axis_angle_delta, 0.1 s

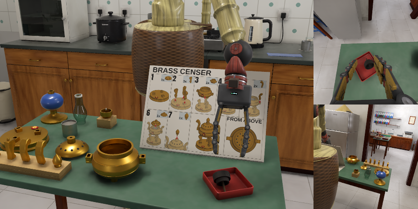R 873 204 120, 54 -10 -84, -19 -98 0, 58. Camera 1680 58 551, -93 -6 -35, -7 100 0

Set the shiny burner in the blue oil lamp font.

position: -1.2 -0.9 5.5; rotation: -0.38 -0.78 -0.50 2.0
